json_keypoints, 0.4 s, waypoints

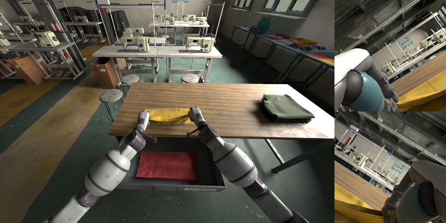R 751 -170 870, 67 9 -74, 73 8 67, 0, tips 19 48 153, 30 58 154, 4 60 154. L 717 141 869, 68 -1 -73, -73 1 -68, 0, tips 20 -48 153, 30 -60 154, 4 -58 153. Base. Head 0 45. Camera 183 0 1472, 71 0 -71, 0 -100 0
{"right": {"points": [670.8, -180.3, 958.9, 743.6, -170.6, 863.4, 758.3, -168.9, 876.9], "thumb": [19.2, 47.5, 153.4], "index": [29.9, 58.4, 153.5], "middle": [3.6, 59.6, 153.5]}, "left": {"points": [635.4, 142.0, 956.7, 710.1, 140.7, 862.2, 724.7, 140.5, 875.9], "thumb": [19.8, -48.0, 153.2], "index": [29.6, -60.1, 154.1], "middle": [4.1, -57.9, 152.9]}, "base": [0.0, 0.0, 0.000], "head": [0.000, 0.786]}

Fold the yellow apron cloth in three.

{"right": {"points": [645.6, -181.2, 922.4, 723.5, -171.8, 831.0, 737.4, -170.2, 845.3], "thumb": [26.0, 85.7, 135.5], "index": [27.9, 35.8, 142.0], "middle": [6.5, 49.5, 147.9]}, "left": {"points": [611.6, 141.4, 924.9, 691.2, 140.5, 834.6, 705.1, 140.5, 849.0], "thumb": [26.2, -85.6, 135.1], "index": [28.2, -36.2, 142.1], "middle": [6.6, -48.5, 147.4]}, "base": [0.1, 0.1, 0.000]}
